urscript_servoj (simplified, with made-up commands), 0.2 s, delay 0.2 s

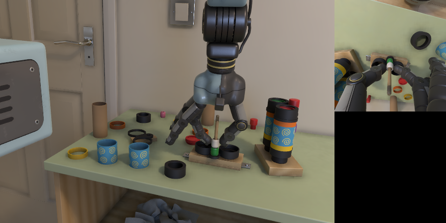R joints 28 47 19 115 -37 12 -86, 685 -112 857, 20 5 -98, -27 96 0, 17, tips 0 -22 176, 30 106 171, 0 18 178, -30 107 171. Torso joints 583. Camera -14 -318 1144, 86 42 -30, 44 -90 3
servoj([0.4832, 0.8161, 0.3232, 2.0027, -0.6531, 0.2115, -1.4927])
rq_move(227)
set_thumb([0.000, -0.022, 0.176])
set_index([0.030, 0.106, 0.171])
set_middle([0.000, 0.018, 0.178])
set_ring([-0.030, 0.107, 0.171])
set_torso([0.583])

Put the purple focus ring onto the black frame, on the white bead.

servoj([0.4822, 0.8146, 0.3226, 2.0036, -0.6529, 0.2112, -1.4919])
rq_move(208)
set_thumb([0.000, -0.027, 0.176])
set_index([0.030, 0.118, 0.163])
set_middle([0.000, 0.024, 0.178])
set_ring([-0.030, 0.119, 0.163])
